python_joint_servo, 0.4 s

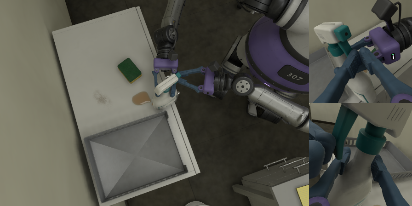R joints -42 58 37 123 -68 19 -47, 456 -413 175, 90 42 -14, 43 -90 0, 36. L joints 78 -20 -90 75 -158 24 -122, 394 -389 215, 26 -94 -21, -96 -27 0, 0. Torso joints 179. Camera 683 -347 1046, -20 -9 -98, -44 90 0
right.servo_j([-0.728, 1.008, 0.648, 2.151, -1.184, 0.335, -0.822])
right.gripper.move(0.036)
left.servo_j([1.366, -0.350, -1.565, 1.308, -2.761, 0.423, -2.123])
left.gripper.move(0.000)
torso.move(0.179)

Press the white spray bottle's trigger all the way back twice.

right.servo_j([-0.744, 1.001, 0.649, 2.165, -1.195, 0.330, -0.818])
right.gripper.move(0.000)
left.servo_j([1.397, -0.379, -1.583, 1.218, -2.713, 0.362, -2.137])
